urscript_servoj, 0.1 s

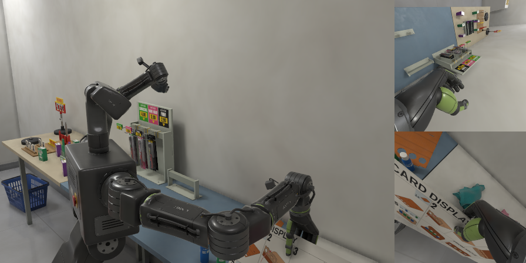R joints 85 64 -78 86 86 -86 7, 483 -389 224, -43 -11 -90, 87 22 -44, 0, tips 16 39 124, 21 52 125, 4 52 124, -13 51 122, -28 51 109. L joints 135 61 -95 96 40 -115 -151, 458 532 647, 71 69 15, 30 -48 83, 28, tips 15 -25 124, 21 -68 125, 4 -68 125, -13 -69 121, -27 -70 110. Torso joints 443. Base. Camera -208 -1160 863, 43 87 -26, 89 -45 -1
servoj([1.4835, 1.1089, -1.3635, 1.4944, 1.4991, -1.5074, 0.1292]) # right
rq_move(255) # right
set_thumb([0.016, 0.039, 0.124]) # right
set_index([0.021, 0.052, 0.125]) # right
set_middle([0.004, 0.052, 0.124]) # right
set_ring([-0.013, 0.051, 0.122]) # right
set_little([-0.028, 0.051, 0.109]) # right
servoj([2.3598, 1.0721, -1.6659, 1.6747, 0.6909, -2.0038, -2.6350]) # left
rq_move(180) # left
set_thumb([0.015, -0.025, 0.124]) # left
set_index([0.021, -0.068, 0.125]) # left
set_middle([0.004, -0.068, 0.125]) # left
set_ring([-0.013, -0.069, 0.121]) # left
set_little([-0.027, -0.070, 0.110]) # left
set_torso([0.443])
set_base([0.000, 0.000, 0.0000])

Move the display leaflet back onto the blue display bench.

servoj([1.4799, 1.1786, -1.3448, 1.5873, 1.4946, -1.4770, 0.1571]) # right
set_thumb([0.017, 0.057, 0.117]) # right
set_index([0.020, 0.044, 0.121]) # right
set_middle([0.005, 0.048, 0.123]) # right
set_ring([-0.012, 0.046, 0.120]) # right
set_little([-0.027, 0.050, 0.109]) # right
servoj([2.3591, 1.0720, -1.6662, 1.6739, 0.6909, -2.0029, -2.6348]) # left
set_index([0.021, -0.069, 0.125]) # left
set_little([-0.027, -0.071, 0.110]) # left
set_base([0.000, 0.000, 0.0001])
